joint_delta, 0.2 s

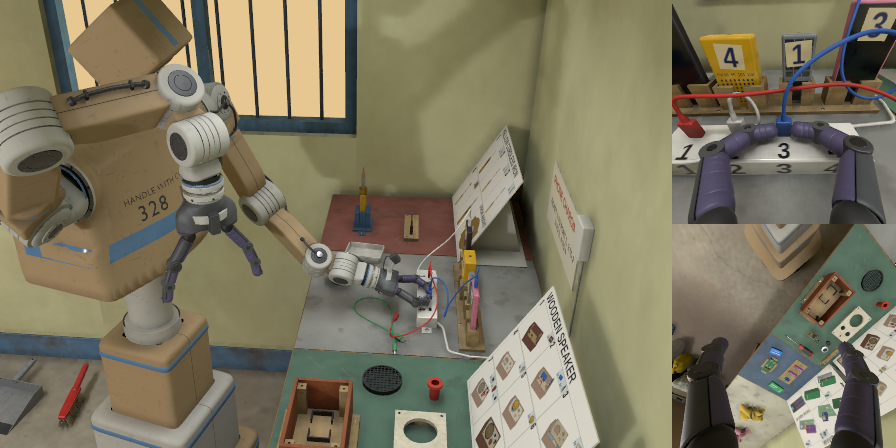R joints 145 31 -116 106 -84 45 107, 342 -260 1251, 0 0 -100, 64 77 0, 126, tips 0 -74 146, 0 74 147. L joints 13 17 -28 51 29 2 128, 547 413 841, 93 25 -28, 26 -96 2, 12, tips 0 15 130, 0 -14 129. Torso joints 613. Base. Camera 858 -1056 1854, -32 82 -48, 93 36 -1

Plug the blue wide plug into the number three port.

R501501501503500500502500i500500500 L473512499553508478492511t500505501i500494502 B500500500
